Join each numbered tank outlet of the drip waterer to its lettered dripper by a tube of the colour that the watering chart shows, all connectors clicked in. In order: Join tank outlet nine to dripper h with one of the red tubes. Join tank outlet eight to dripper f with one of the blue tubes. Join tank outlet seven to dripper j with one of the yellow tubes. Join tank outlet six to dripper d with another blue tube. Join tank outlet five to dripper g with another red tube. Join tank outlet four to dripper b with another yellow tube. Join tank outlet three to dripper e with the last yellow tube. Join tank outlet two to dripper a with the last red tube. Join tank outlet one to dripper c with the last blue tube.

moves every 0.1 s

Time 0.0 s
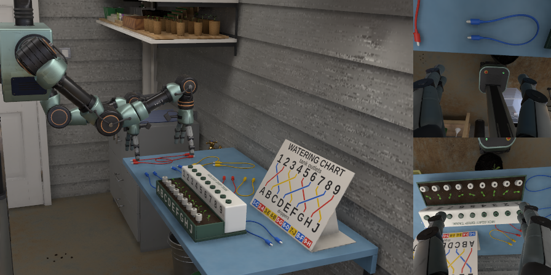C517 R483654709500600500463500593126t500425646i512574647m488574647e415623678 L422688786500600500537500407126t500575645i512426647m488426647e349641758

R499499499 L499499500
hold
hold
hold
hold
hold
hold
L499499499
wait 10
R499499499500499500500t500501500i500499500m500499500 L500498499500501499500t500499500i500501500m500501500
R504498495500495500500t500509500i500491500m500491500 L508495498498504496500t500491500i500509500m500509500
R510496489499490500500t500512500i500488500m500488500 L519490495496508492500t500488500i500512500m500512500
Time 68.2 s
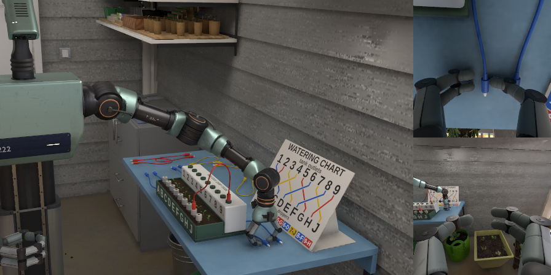C517 R421640484595499530530494405028t500477630i512522631m488522631e333656538 L554720640500600500593500537023t500520630i512481631m488481631e489627672

hold
hold
Lm500500499
Lt500494500i500504500m500504500
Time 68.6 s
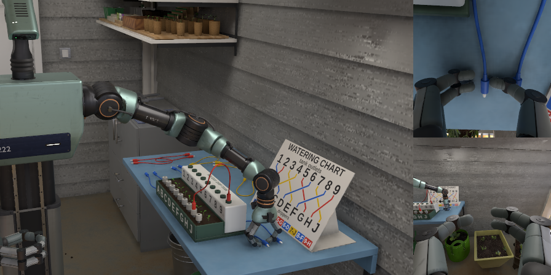C517 R421640484595499530530494405028t500477630i512522631m488522631e333656538 L554720640500600500593500537022t500520630i512481631m488481630e489628672

Li500505500m500505500
Li500505500m500505500
Lt500497500i500505500m500505500
Li500505500m500505500
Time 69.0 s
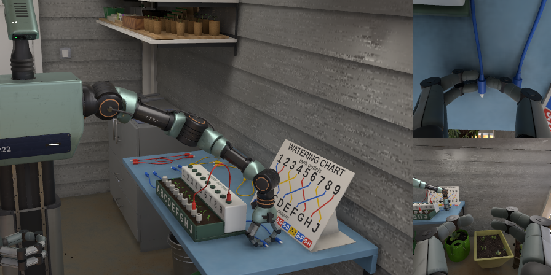C517 R421640484595499530530494405028t500477630i512522631m488522631e333656538 L554720640500600500593500537011t500514630i512487631m488487631e489628672

Lt500502500i500505500m500500499
Li500505500m500499500
Lt500498498i500502499m500503499
Lt500491495i500504497m500508497
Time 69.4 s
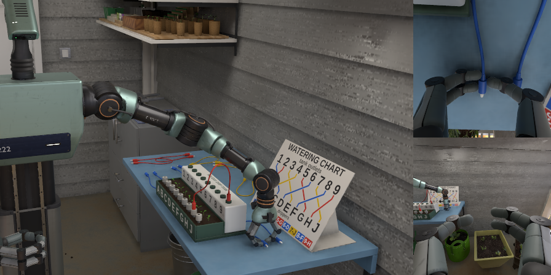C517 R421640484595499530530494405028t500477630i512522631m488522631e333656538 L554720640500600500593500537009t500515629i512491631m488488630e489628672

Lt500486492i500507495m500511495
Lt500486492i500510494m500512494
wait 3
Lm500512494
hold
L499498500
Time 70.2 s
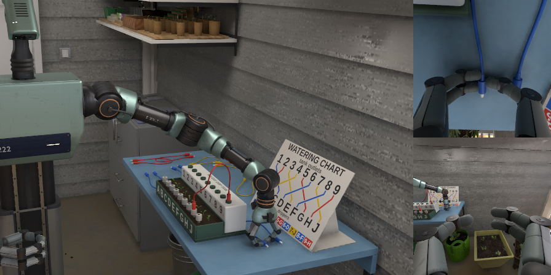C517 R421640484595499530530494405028t500477630i512522631m488522631e333656538 L554720640500600500593500537006t500513628i512491630m488489630e489628672

L502494499
L505489497501500500500
L509481495502499501500
L511475493
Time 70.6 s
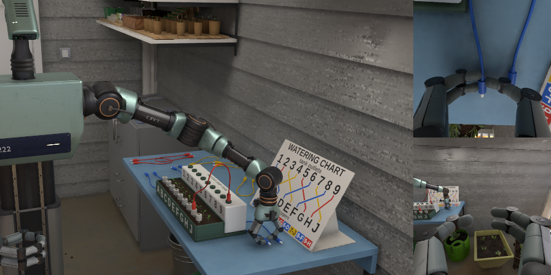C517 R421640484595499530530494405028t500477630i512522631m488522631e333656538 L556717639499600501593500538006t500513629i512491630m488489630e490628670

L514466491502498502500
L516459491503497503500
L515454489502496503500
L513453489501496503500
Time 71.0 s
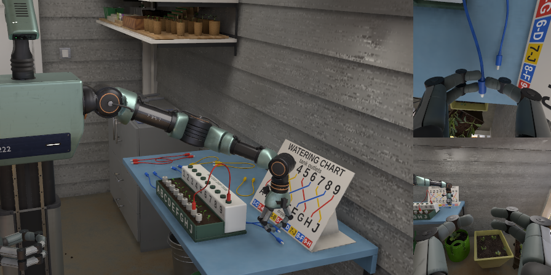C517 R421640484595499530530494405028t500477630i512522631m488522631e333656538 L563702635495600504591503541006t500513629i512491630m488489630e493626662

L512451488500495502500
L511450486499495501500
L510450486499496500500
L510450486498496500500
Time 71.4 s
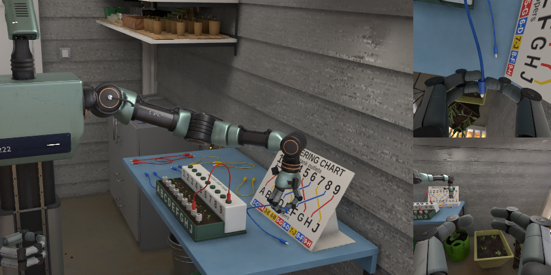C517 R421640484595499530530494405028t500477630i512522631m488522631e333656538 L568682629493600503588505547006t500513629i512491630m488489630e497622654

L510450485496496499500
L510448485495496498500
L510448486495496497500
L510445487495497496500
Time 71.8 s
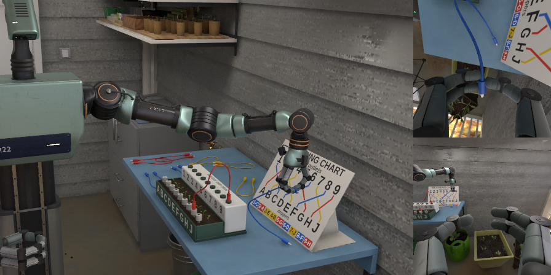C517 R421640484595499530530494405028t500477630i512522631m488522631e333656538 L573661622495600496585506552006t500513629i512491630m488489630e500615646

L510445489494497495500
L511445492493497493500
L511445494493498492500
L511443496493498491500
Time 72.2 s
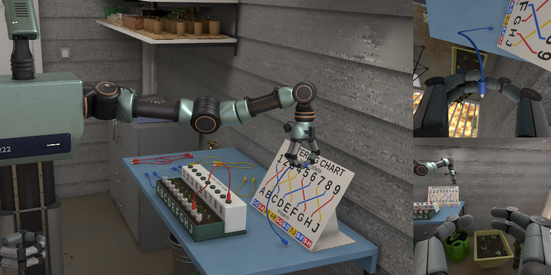C517 R421640484595499530530494405028t500477630i512522631m488522631e333656538 L579639618504599486584504554006t500513629i512491630m488489630e502605641

L509447498493498492500
L507450501494498493500
L504462503496499494500
L502472503497499495500
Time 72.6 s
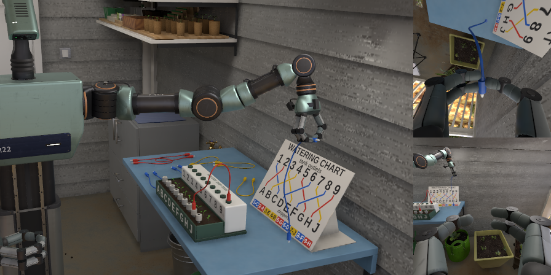C517 R421640484595499530530494405028t500477630i512522631m488522631e333656538 L583620618514597478583501556006t500513629i512491630m488489630e502595638

L500484502
hold
hold
hold
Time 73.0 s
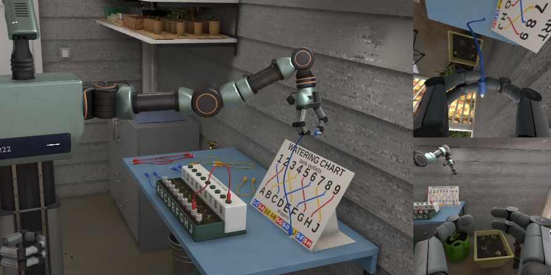C517 R421640484595499530530494405028t500477630i512522631m488522631e333656538 L584616618516596477583500556006t500513629i512491630m488489630e502593637

hold
hold
L496499501
hold
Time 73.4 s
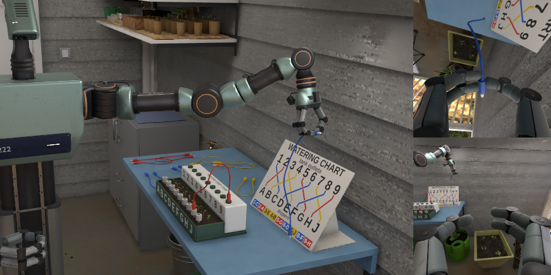C517 R421640484595499530530494405028t500477630i512522631m488522631e333656538 L584616618516596477583500556006t500513629i512491630m488489630e502593637

hold
L498499500
hold
hold
